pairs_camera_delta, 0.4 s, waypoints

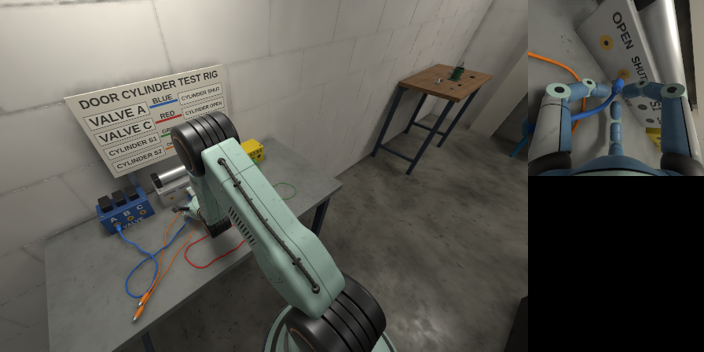R -297 92 877, -58 -23 78, 56 -81 18, 21, tips 0 -19 132, 16 9 132, -16 9 133. Base. Camera 703, 0 -73 -68

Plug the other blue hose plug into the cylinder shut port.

position x=+0 y=+0 z=+0 rotation rx=+0.3 ry=-0.1 rz=+0.2 grip=-9 thumb thumb_x=+0 thumb_y=+5 thumb_z=+0 index index_x=-4 index_y=-2 index_z=+0 middle middle_x=+4 middle_y=-2 middle_z=+0 | base forward=+0 left=+0 turn_left=+0.0
